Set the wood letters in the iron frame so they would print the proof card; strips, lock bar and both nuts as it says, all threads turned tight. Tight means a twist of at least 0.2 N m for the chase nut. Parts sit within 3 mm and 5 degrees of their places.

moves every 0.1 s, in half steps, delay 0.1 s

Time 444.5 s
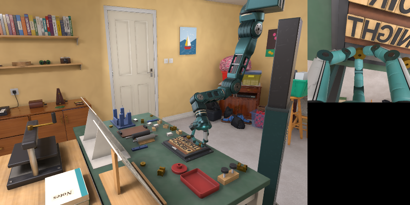C515 R563627482500600500486500599017t500484651i516509651m485508652e618557529

R500500500500536500500m537480468
R500500500500536500500t500528482i462479469m537480469
R500500500500536500500m537480469
R500500500500536500500m537480468
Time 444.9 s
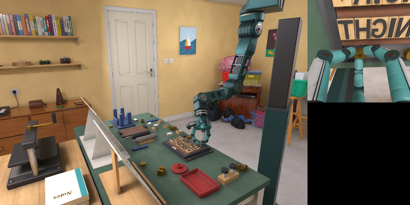C515 R563627482500600500507500600017t500485651i516509651m485508652e621558530

R500500500500530500500i462479468m538481468
R501500501499518499500m538481468
Rm538481468
R501500501500502500500i462479468m538481468
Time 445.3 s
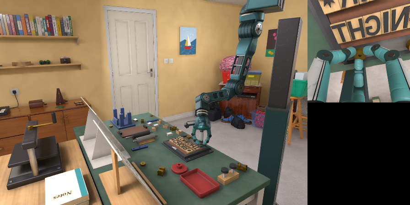C515 R563627481501600500524500597017t500485651i516509651m485509652e624559531

Ri462479468m538481468
Ri462479468m538481468
Rt500517491i475486484m526487484
Rt500503499i495497498m505498498
Rt500499500i501500500m499500500
Rt500499500m499501500
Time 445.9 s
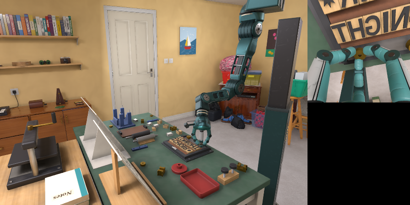C515 R563627481500600500524500597018t500484651i517510652m485509652e624559531

Rt500499499i501501499m499501499
Rt500498499i501501499m498501499
Rt500494500i504502500m495503500
Rt500492501i504502501
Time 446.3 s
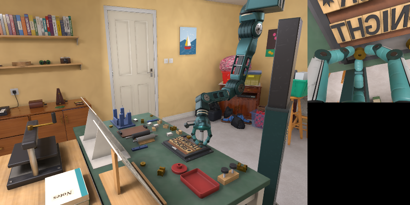C515 R563627482500600500524500597024t500481651i519511651m482510651e624559531

Rt500491502
Rt500491502
R497498497t500491502
R497496497t500491503
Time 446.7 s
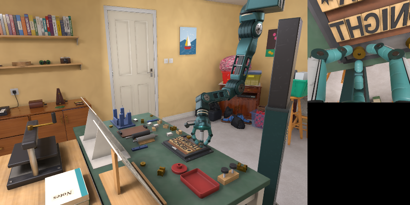C515 R564627482501600500524500597033t500476651i523513652m478513652e624559531

R496494496
Rt500492503
hold
Rt500493503
Rt500493503
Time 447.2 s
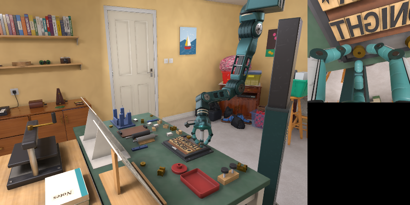C515 R564626482501600500524500597034t500474652i523513652m478513652e624559531

R496498496499490501500t500500501i498499500m502499500
R494500498499464501500t500503499i493496498m506497498
R494500498500442500500t500511496i485491494m514492494
R497500497500432500500t500517492i479488489m520488489
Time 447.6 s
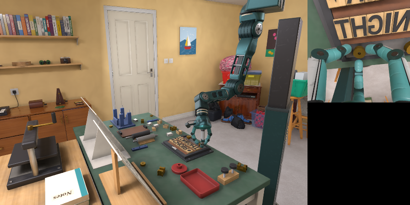C515 R564626482500600500508500600028t500475652i519511652m481511651e623559531

R500500497500442500500t500499501i503502501m496502502
R500504497500468500500i505503502m493504503
R501512496t500496503i499499501m501500501
R501510499500498497500i496498499
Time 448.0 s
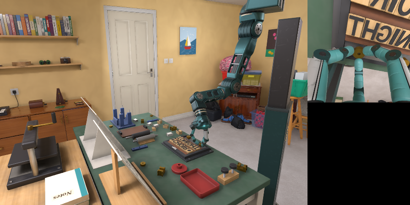C515 R563627482500600500475500597025t500478652i518510651m482511651e616556528

Rt500504499i493496498m507496498
R501502499t500503498i493496497m507496497
R503502497500500500500t500504498i492496497m508496496
Ri491495496m508495496
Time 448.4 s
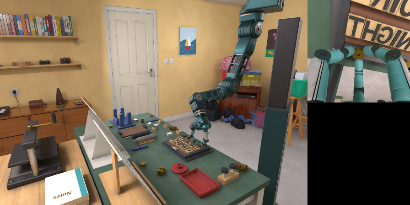C515 R563627482501600500474500597021t500481651i516510651m484510651e616556528

Rt500505498i490494495m509495495
Rt500506498i489494495m510494495
Rt500506497i488493494m511494494
Rt500507497i487493494m512493494
Ri486492493m513493493
R503502497500506500500t500508496i485491492m514492492
R503502497500518500500t500509496i484491492m515491492
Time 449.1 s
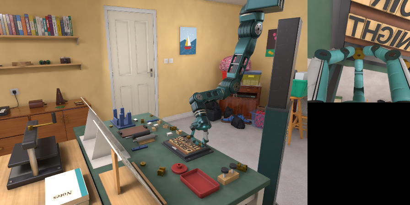C515 R563627482500600500474500597019t500482650i516509651m484509651e616556528

R503500497500530500500t500510495i484491491m516491491
R501500496499536499500t500511495i483490490m517490490
R501500496499536499500i482489490m518490490
R500500497500536500500t500512494i480489488m519489489
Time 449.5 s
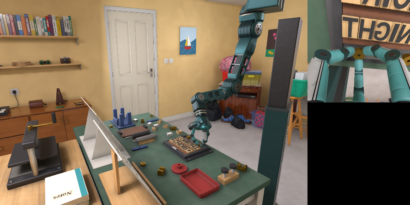C515 R563627482501600500495500600019t500483650i516509651m484509651e620558530

R500500497499536501500t500512494i479488487
R501500499499536501500t500513494i478487486m520489488
R500500500500532500500t500513493i476486485m520489487
R500500500500518500500t500514493i475486484m521488487
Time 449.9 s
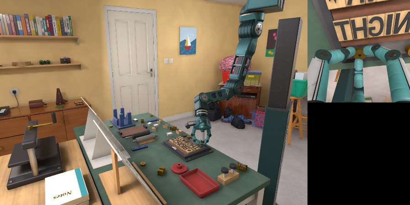C515 R563627482500600500517500599018t500483650i517510651m485508650e623559531

Rt500515492i474485483m522488486
Ri473485482m523487485
Rt500516491i473484481m524487484
Rt500517491i472484480m525487483
Rt500518490i471483479m526486482
Ri470483478m527486481
R501500501t500519489i469482477m528485480
Ri469482476m528485479
Rt500520488i468482475m529485479
Rt500521488i467481474m530484478
Rt500519489i471483478m527486481
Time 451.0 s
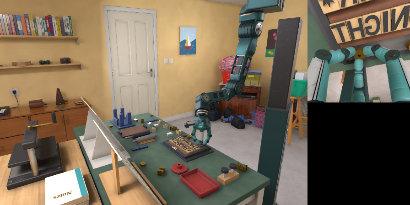C515 R563627482500600500524500597019t500483650i517510651m485509651e624559531

Rt500508496i487492493m512494494
Rt500499500i500500501m500500501
Rt500499500i501500500m499500500
Rt500498500i501501500m499501500
Rt500498500i501501499m498501499
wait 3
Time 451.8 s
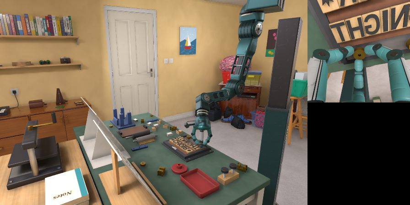C515 R564627482500600500524500597024t500480650i519511651m483510650e624559531

R500496500
R500494500
R500494500
hold
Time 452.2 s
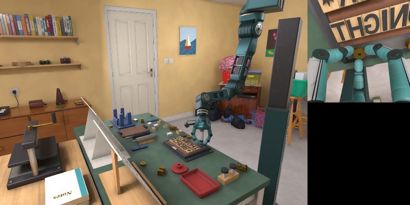C515 R564626482500600500524500597025t500480650i519511651m482510650e625559532

hold
hold
Rt500499500i501501500m498501500
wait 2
Rt500497501i502501501m497502501
Rt500495502i503502501m497502502
Rm497502502
Rt500496501
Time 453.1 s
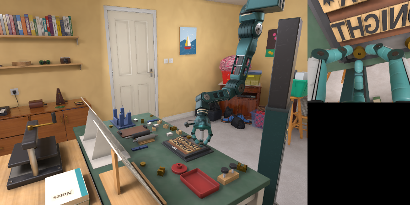C515 R564626482500600500524500597031t500477651i521512652m479512651e625559532

Rt500496501
Rt500495501m499501500
R499492499
R499474499
R499464499503496503500t500499501m501499500
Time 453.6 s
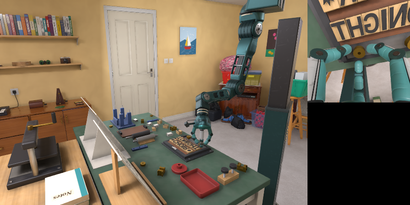C515 R563625482500600500524500597037t500472652i523513652m477513652e625559532

R499474499505486510500t500508498i492495497m509495497
R494490498507472519500t500504500i498499500m502499500
R487498497510458528500t500507498i491495497m509495497
R483498495512450535500t500499501i503501502m497502502
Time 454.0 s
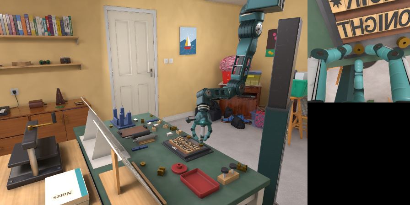C515 R562620481490599503511498599028t500477652i519511651m481511651e626560532

R480498496513448536500m497502501
R478500494513446536500
R477500496513446536500
R479500497513448536500t500499500
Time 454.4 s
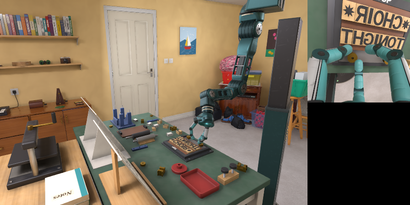C515 R558620481466594504478488597031t500476652i521512652m479512652e628560532

R479498497515448537500
R479498497515448537500
R481498497516448536500
R483498498516448536500
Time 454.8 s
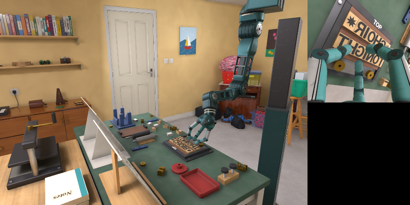C515 R552619480440580494447466577033t500475652i521512653m478512652e632561534

R481496497519448536500
R483494498520448534500
R484494500522446533500
R487496502524446530500
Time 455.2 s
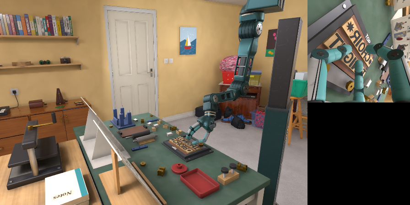C515 R548618479428566480435444552033t500475652i521512653m478512652e633561535

R489496503524448530500
R492496503524448530500
R493496505526446528500
R495496506526446528500
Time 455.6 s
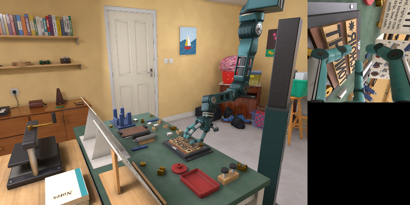C515 R546617479426555462437424514033t500475652i521512653m478512652e634561537

R496498507526448528500
R496498507529448528500
R498500509529448528500
R499500510529448528500
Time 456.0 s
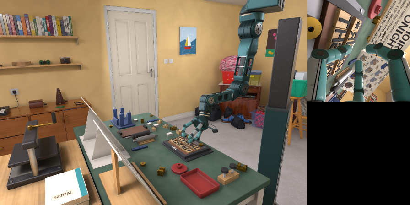C515 R545616480435549442459413472033t500475652i521512653m478512652e633561537

R501502511527448527500
R501502511527448527500
R502502513530448527500
R502502513531448525500
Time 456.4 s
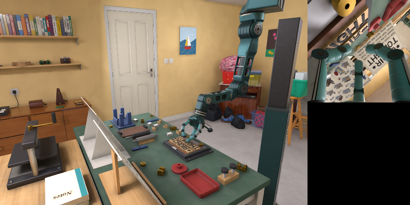C515 R545617482450551430492417445033t500475652i521512653m478512652e633561538

R501500514531448522500
R502502515531446522500
R505504518531446522500
R505504518532448521500
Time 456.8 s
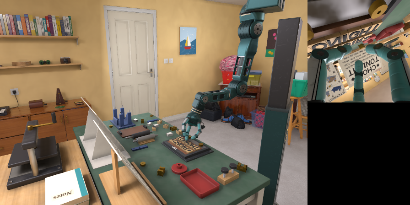C515 R546617485469561427530433432033t500475652i521512653m478512652e631561538

R505502518532448521500
R505502518534448519500
R505502521535446518500
R503502521536446516500
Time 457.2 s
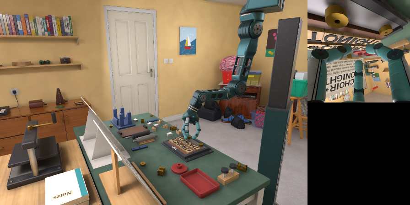C515 R548618489486575435564456437033t500475652i521512653m478512652e629561537

R504502522536448516500
R504502522535448515500
R504502522536448513500
R504502522536448513500
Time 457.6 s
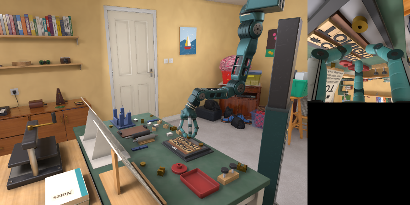C515 R549619495499589454588479458033t500475652i521512653m478512652e627560536

R504502522536446513500
R503502524536446513500
R504502525538448512500
R506504524536452511500
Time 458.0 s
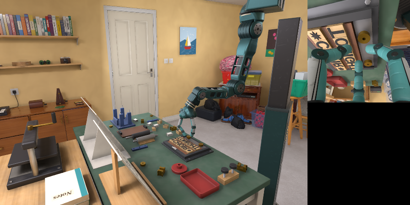C515 R550620500503598480600495492033t500475652i521512653m478513652e627560536

R503504518529460510500
R502502513519472506500
R502500507509486502500
hold
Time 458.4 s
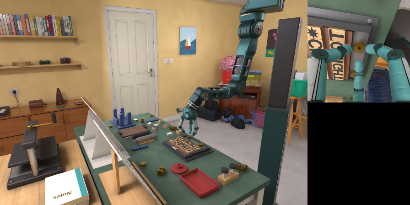C515 R551621504500600499599500516033t500475652i521512653m478512652e628560535

R500500500500500500500
hold
R500504500
R499514499
R497524500
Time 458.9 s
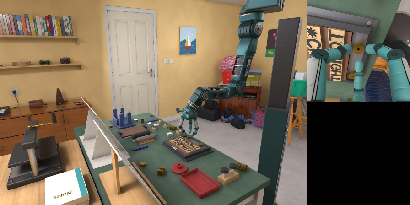C515 R551621504500600500598500518033t500475652i521512653m478512652e628560535

R497524500
R500518500t500504500i496498500m503498500
R500510500t500505500i495497500m504498500
R500504500501502501500
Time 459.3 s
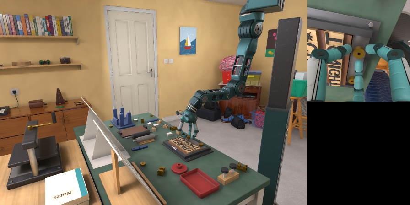C515 R550626504500600500598500518030t500477652i520512653m479512652e627560535

R501502501501504501500t500504500m504498500
R501502501500504500500t500502499i496497498m503498499
Rt500506497i490495495m508495496
R500502500500502500500t500508496i487492493m511494494
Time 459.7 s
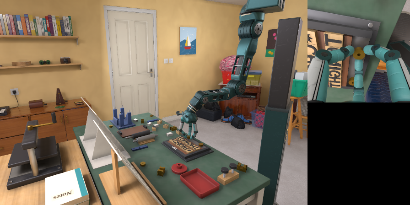C515 R550626505500600500599500516023t500481652i517510653m483510652e627560535

Rt500506497i490494495m509495495
hold
R500500500500514500500
R501500499500550500500
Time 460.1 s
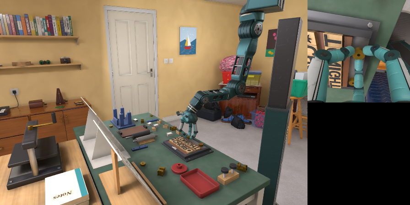C515 R550626505500600500599500514020t500482651i516509652m484509651e627560535

R501500499501582499500
R500500500500600500500t500507497i490494495
R500500500500608500500t500509496i489493494m509494495
R499500499500610500500t500510496i487492493m511493494
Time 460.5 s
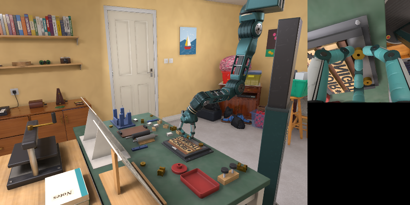C515 R550626505500600500590500456020t500481651i516509652m484509651e621558529

R499500499501610499500t500510495m512492493
R500498500501612499500
R500498500500612500500i487492493m512492494
R500500500500610500500
